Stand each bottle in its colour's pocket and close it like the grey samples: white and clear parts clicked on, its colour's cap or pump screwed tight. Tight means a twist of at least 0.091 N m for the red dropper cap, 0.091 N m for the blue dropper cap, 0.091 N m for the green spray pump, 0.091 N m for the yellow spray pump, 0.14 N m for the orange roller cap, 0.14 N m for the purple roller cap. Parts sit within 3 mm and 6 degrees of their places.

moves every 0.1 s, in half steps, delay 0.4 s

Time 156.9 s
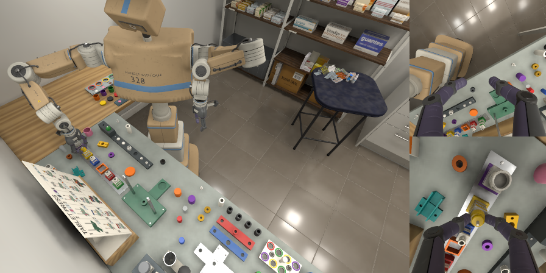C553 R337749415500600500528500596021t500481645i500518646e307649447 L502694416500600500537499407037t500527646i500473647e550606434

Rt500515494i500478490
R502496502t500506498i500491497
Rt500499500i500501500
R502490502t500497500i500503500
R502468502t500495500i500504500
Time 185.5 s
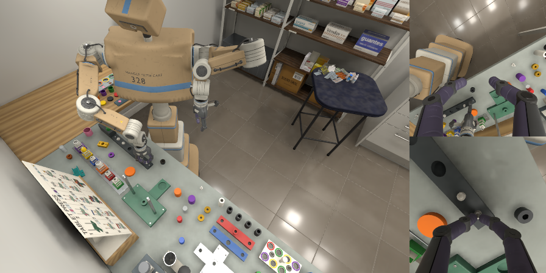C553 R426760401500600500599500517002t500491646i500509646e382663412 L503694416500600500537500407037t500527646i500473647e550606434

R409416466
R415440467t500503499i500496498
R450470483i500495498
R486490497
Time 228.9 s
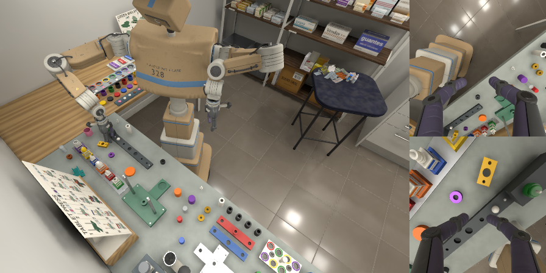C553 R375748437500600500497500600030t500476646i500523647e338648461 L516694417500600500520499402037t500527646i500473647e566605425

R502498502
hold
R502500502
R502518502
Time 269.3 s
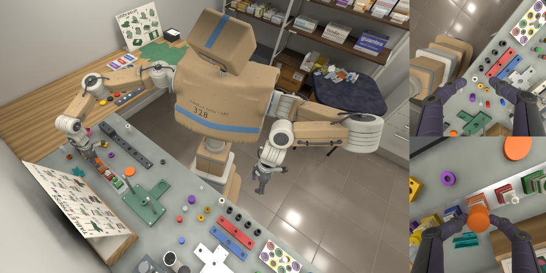C553 R365746393500600500533499405030t500478646i500524646e387653436 L560694339500600499503499400037t500527646i500473647e611606339

R504498499500622500500
R504496499500616500500t500515495i500477492
R502496500502576500500t500505498i500492498
R502496502500534500500t500499500i500501500
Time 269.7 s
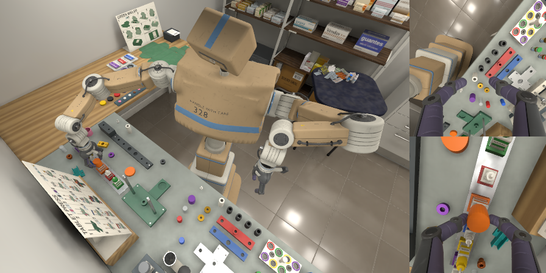C553 R365746393500600500448500415030t500477646i500524646e387654436 L560694339500600499503499400037t500527646i500473647e611605339

Rt500497500i500503500
R503496503500492500500t500496500i500505500
R504496501500450500500
R504496501500406500500i500502500
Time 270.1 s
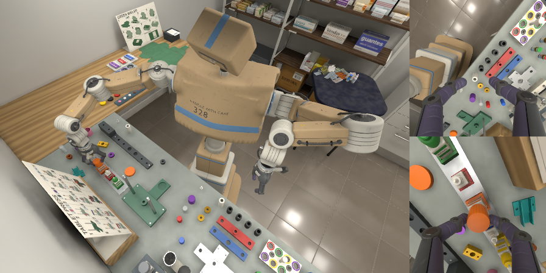C553 R365746392501600500404501472031t500477646i500524646e388657436 L560694339500600499503499400037t500527646i500473647e611605339

R503496503500380500500t500498500
R503496503498378500500t500498500e497486493
R502496502498374500500
R502494502498376500500
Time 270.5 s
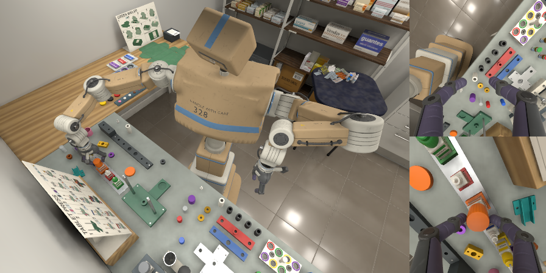C553 R365746392501600500407501463039t500473646i500528646e388656436 L560694339500600499503499400037t500527646i500473647e611605339

R503496503500374500500
R502496502500376502500
R502496502500378502500
R502496502500376500500
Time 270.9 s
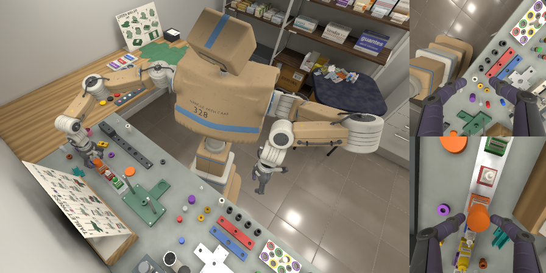C553 R365746392501600500466500406042t500470646i500529646e387654436 L560694339500600499503499400037t500527646i500473647e611606339

R502496502500376500500
R502496500500376500500
R502496500500374500500e501486488
R502496500500374500500
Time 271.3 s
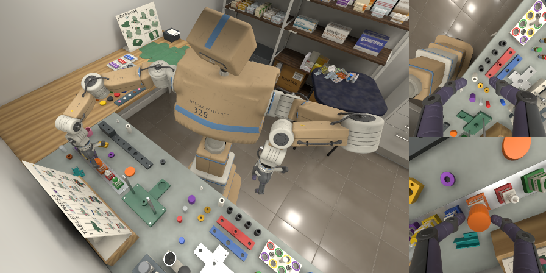C553 R365746393500600500550500414043t500470646i500529646e387652436 L560694339500600499503499400037t500527646i500473647e611606339

R502496500498374500500
R502498500498378500500
R502496500500378500500
R502496500500376500500
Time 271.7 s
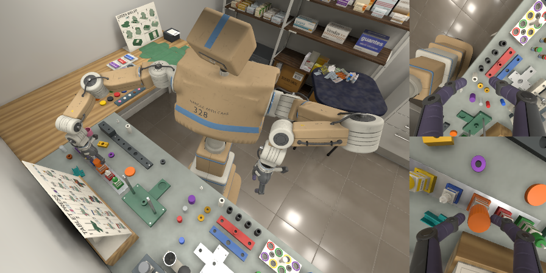C553 R365746393500600500598500483043t500470646i500529646e387651435 L560694339500600499503499400037t500527646i500473647e611606339

R504496501500376500500
R504496501498374500500
R504496501498376500500e501484488
R504496501498384500500
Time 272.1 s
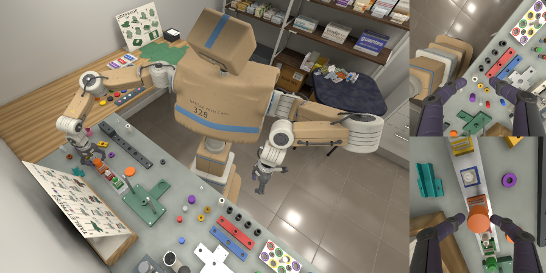C553 R365746392501600500576500565043t500470646i500529646e387649434 L560694339500600499503499400037t500527646i500473647e611606339

R504496499500424502500
hold
hold
R502496502
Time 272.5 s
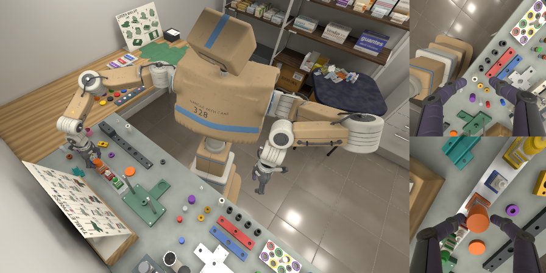C553 R365746392501600500488500599043t500470646i500529646e387645432 L560694339500600499503499400037t500527646i500473647e611605339

Rt500505500i500495500
R503496503
R505498503t500505500
Rt500505500i500495500
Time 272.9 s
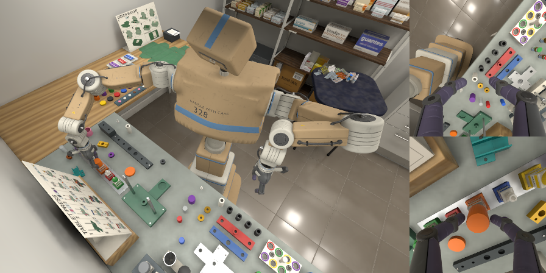C553 R365746392500600500466500594043t500470646i500529646e387645432 L560694339500600499503499400037t500527646i500473647e611605339

R503498503500508500500t500503499i500495499
R502496502500548500500t500510497i500484495
R502498502500592500500t500517494i500474490
R502498502500620500500t500519493i500472488
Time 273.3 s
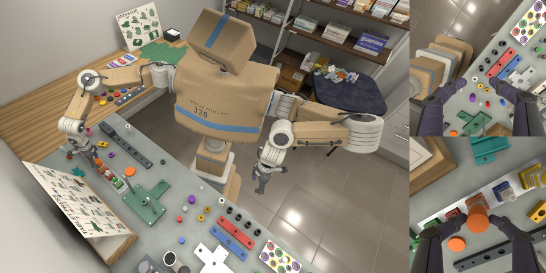C553 R365746392500600500467500594035t500474646i500525647e387645432 L560694339500600499503499400037t500527646i500473647e611605339

R503496503500624500500t500520492i500472488
R504496501500626500500
R504496501502624500500i500472489
R504496501502624500500
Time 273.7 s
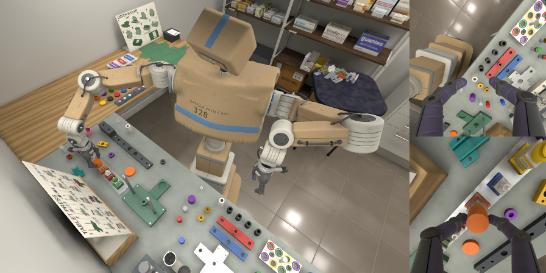C553 R365746392500600500519500598031t500476646i500523646e387647433 L560694339500600499503499400037t500527646i500473647e611605339

R502496500500624500500
R502496502500626502500
R502496502500626502500e499504496
R504496501500624500500
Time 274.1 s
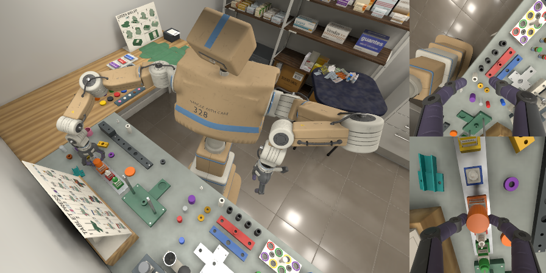C553 R365746392501600500587499549030t500477645i500523646e387650434 L560694339500600499503499400037t500527646i500473647e611605339

R504496501500622500500
R502498502502626500500
R502498502502624500500
R503498503500624500500
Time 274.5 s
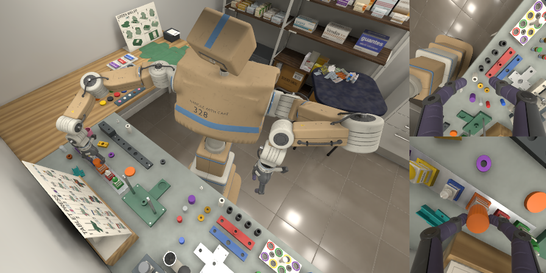C553 R365746392500600500597500475030t500477645i500523646e387651435 L560694339500600499503499400037t500527646i500473647e611605339

R503496503500624502500
R502496502500624500500
R504496501500626500500
R504498501502624500500
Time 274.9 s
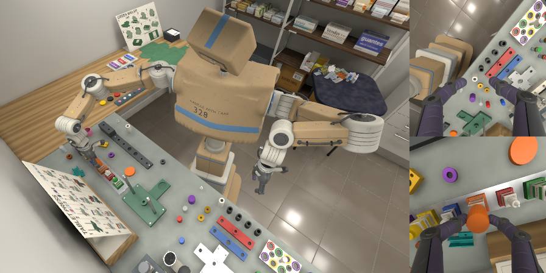C553 R365747392501600500542500409030t500477645i500523646e387653435 L560694339500600499503499400037t500527646i500473647e611605339

R504498501502626500500e504508493
R502496502500622500500
R502496502500614500500t500515495i500478492
R503496503500576500500t500505499i500492498
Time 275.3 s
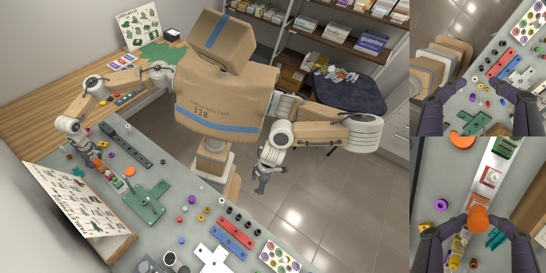C553 R365747392500600500448500415030t500477645i500523646e388656435 L560694339500600499503499400037t500527646i500473647e611605339

R504494501500532500500t500499500i500501500
Rt500497500i500503500
R504494501500492502500t500496500i500504500
R504496501500450502500
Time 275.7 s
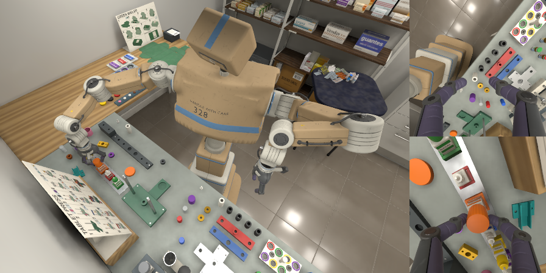C553 R365747392501600500405501469031t500476645i500523646e388657436 L560694339500600499503499400037t500527646i500473647e611606339

R503496503500406500500
R502496500500382500500
R502496500500378500500t500499500i500501500e500486492
R504496501500378500500i500501500
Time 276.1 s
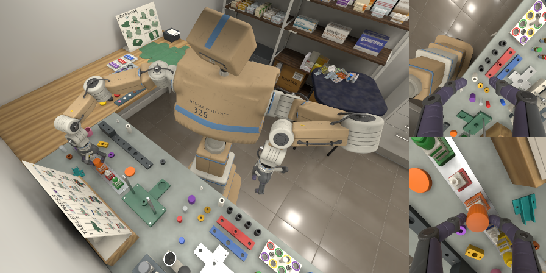C553 R365746392500600500405500470038t500473646i500527646e388657436 L560694339500600499503499400037t500527646i500473647e611606339

R503496503500378500500t500499500
R503496503500376500500t500499500i500501500
R502496502498376500500
R502496500498378500500
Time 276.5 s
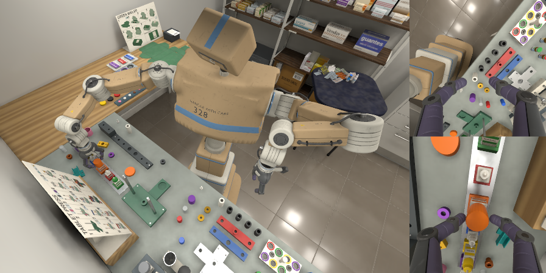C553 R365746392500600500456500410041t500471646i500528646e388655435 L560694339500600499503499400037t500527646i500473647e611606339

R504498501500378500500
R504496501500378500500
R504496501500374500500e501486488
R502496502500374500500
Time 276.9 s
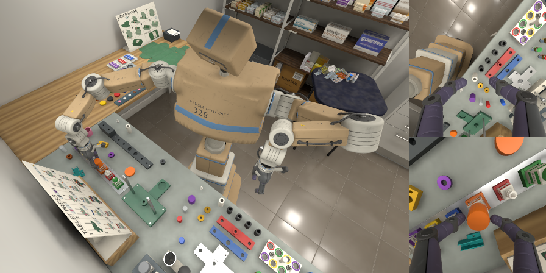C553 R365746392500600500541499409042t500470646i500529646e387653435 L560694339500600499503499400037t500527646i500473647e611606339

R502496502500374500500
R503496503500378500500
R504496501498376500500
R504496501498376500500
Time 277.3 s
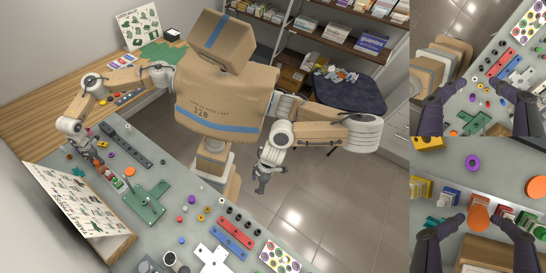C553 R365746392501600500599499483043t500470646i500529646e387651434 L560694339500600499503499400037t500527646i500473647e611605339

R503496503500386502500
R502496500500424502500
R502496502500468500500
hold
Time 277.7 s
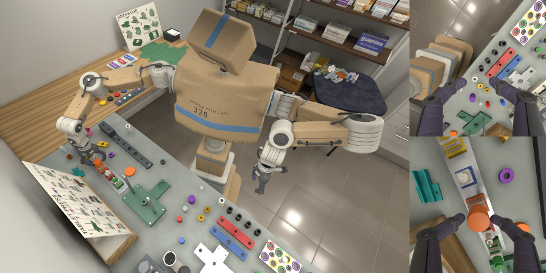C553 R365746392501600500584499555043t500470646i500529646e387650434 L560694339500600499503499400037t500527646i500473647e611605339

hold
R504498501t500504500i500495500
R506498501
Rt500504500
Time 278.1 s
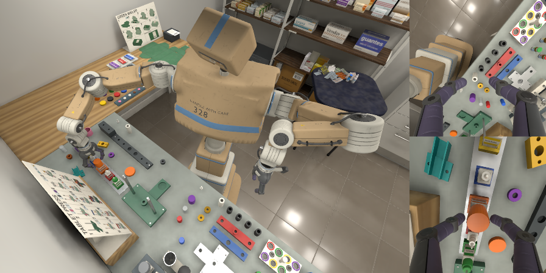C553 R365746392500600500552500586043t500470646i500529646e387649433 L560694339500600499503499400037t500527646i500473647e611605339

R503496503500506500500t500504500i500495500
R503498503500540500500t500504499i500494499
R503498503500578500500t500511497i500484495
R502498502500600502500t500518494i500474490e499504496
R502496502500602502500t500519493i500473489
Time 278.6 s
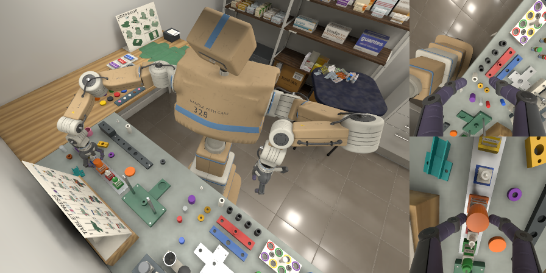C553 R365747392500600500552500585036t500473646i500526647e387649433 L560694339500600499503499400037t500527646i500473647e611605339

R504496501500602500500t500520493i500472489
R504496501500604500500
R502496500500602500500
R502496502500604500500
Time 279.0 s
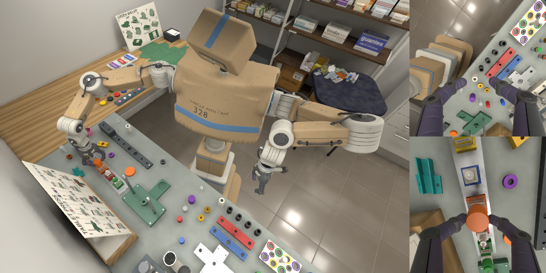C553 R365747392500600500584500554031t500475646i500523646e387649434 L560694339500600499503499400037t500527646i500473647e611605339

R503496503500604500500
R503498503502604500500
R502498500500602500500
R504496501500602500500
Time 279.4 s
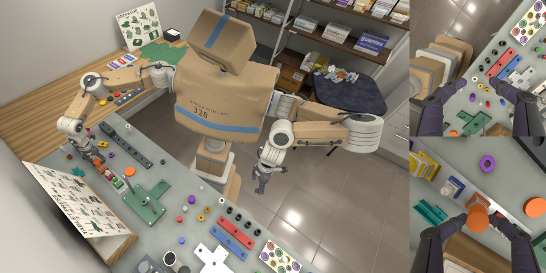C553 R365747392500600500597500477030t500476645i500523646e387651435 L560694339500600499503499400037t500527646i500473647e611606339

R503496503500604500500
R502496502500598500500
R504496501500586500500e501502494
R504496501502568500500
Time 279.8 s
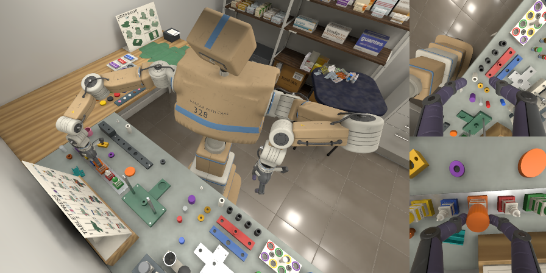C553 R365747392500600500556500417030t500476645i500523646e387654435 L560694339500600499503499400037t500527646i500473647e611606339

R504496501500558500500
R503496503500554500500
R502496502500554500500
R502496502500554500500
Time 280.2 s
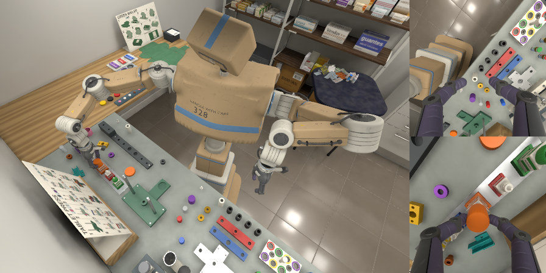C553 R365747392500600500501500400030t500476645i500523646e387654436 L560694339500600499503499400037t500527646i500473647e611606339

R503496503500556500500
R503496503500554500500
R504496501502542500500
R504496501500494500500
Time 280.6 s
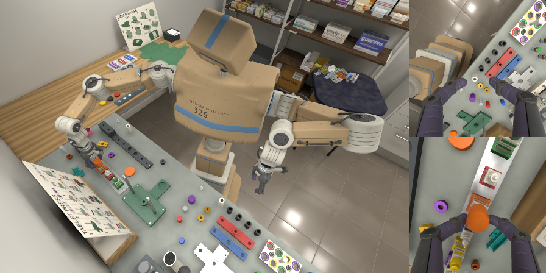C553 R365747392501600500462500407030t500476645i500523646e387655435 L560694339500600499503499400037t500527646i500473647e611606339

hold
hold
hold
R502496502
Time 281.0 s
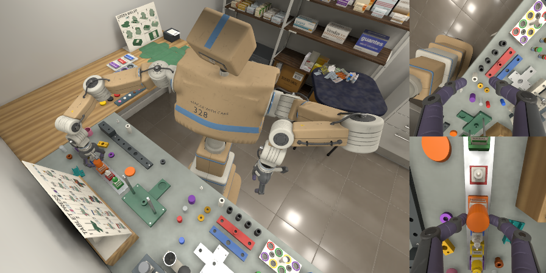C553 R365747392501600500433500426030t500477645i500523646e388656436 L560694339500600499503499400037t500527646i500473647e611606339

Rt500515495i500477492
Rt500506499i500491498
R504494501t500499500i500501500
Rt500497500i500503500
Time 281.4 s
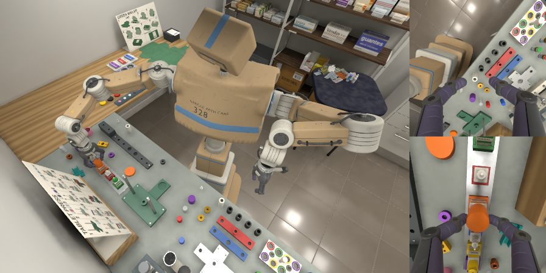C553 R365747392501600500440500420030t500476645i500523646e388656436 L560694339500600499503499400037t500527646i500473647e611606339

R504492501t500496500i500505500
R503474503t500494500i500505500
R505456503t500504500i500496500
R522454501500494500500t500505500i500495500
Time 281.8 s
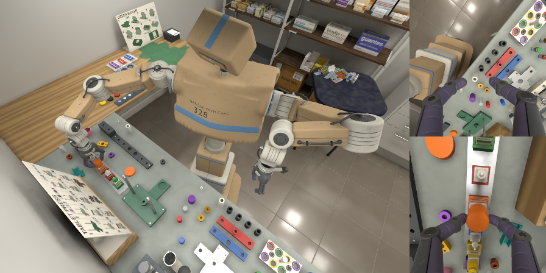C553 R365747392501600500440500420035t500474646i500525647e388656436 L560694339500600499503499400037t500527646i500473647e611606339

R544466497500488500500t500505500i500495500
R582478491500474500500t500504500i500495500e496486507
R611488489500462500500t500506498i500491497e497482503
R632492486500452500500t500503500i500497500e499482485
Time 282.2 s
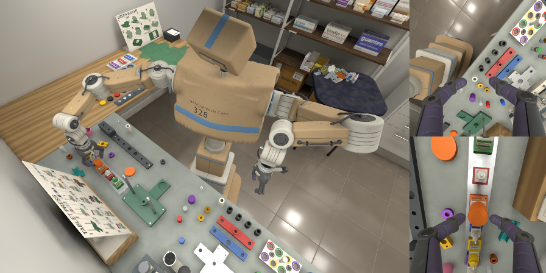C553 R366742392501600499440500420038t500473646i500527647e387654437 L560694339500600499503499400037t500527646i500473647e611606339

R636496487500446500500t500506498i500491497e502490472
R640498486500442498500t500499501i500502501e507492450
R636500487502444498500i500502501e511490433
R636500487500448498500e519484414
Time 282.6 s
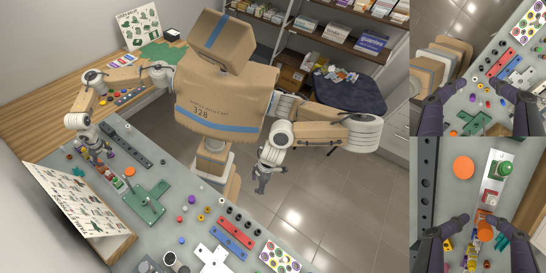C553 R386738390500600500461499408022t500480645i500518645e386650439 L560694339500600500503500400037t500527646i500473647e611606339

R632500488500454498500e527484406
R606498490500470498500e531488415
R582500491500482498500e529496431
R542498495
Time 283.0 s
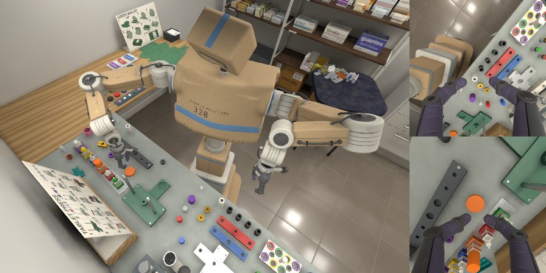C553 R414739386499600500500500400023t500480646i500519646e388648427 L560694339500600500503500400037t500527646i500473647e611606339

R516498499
hold
hold
hold
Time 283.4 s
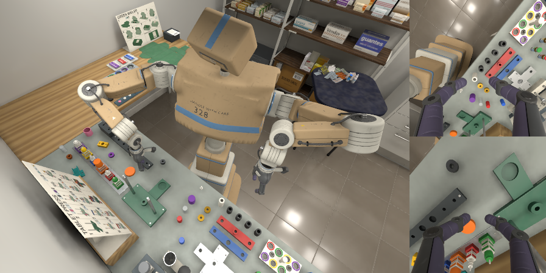C553 R430739384500600500515500401024t500479646i500520646e393646415 L560694339500600499503499400037t500527646i500473647e611605339

hold
hold
R500498502
hold
